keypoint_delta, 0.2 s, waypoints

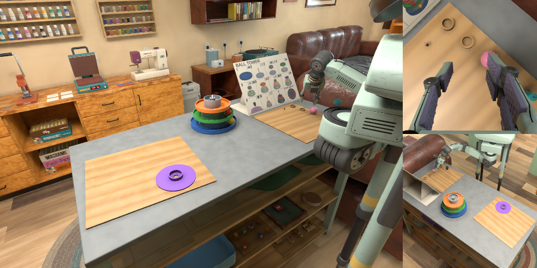R 523 422 1072, 14 86 49, 96 1 -28, 51. Base. Camera 521, -3 48 87, 100 6 0

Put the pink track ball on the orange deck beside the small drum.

R525516504511500501508500491 B500500500
